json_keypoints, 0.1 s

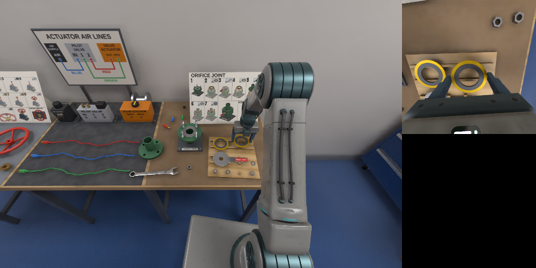R 588 28 57, 0 1 -100, 14 -99 -1, 85. Base. Camera 1 161 741, 65 10 -75, 14 -99 0
{"arm": {"points": [587.6, 26.8, 177.4, 580.2, 79.9, 57.9, 595.5, -24.1, 57.0]}, "base": [0.0, 0.0, 0.000]}

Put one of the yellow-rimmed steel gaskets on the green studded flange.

{"arm": {"points": [587.2, 66.4, 206.3, 580.3, 114.3, 86.7, 594.2, 20.2, 86.0]}, "base": [-0.1, 0.0, 0.000]}
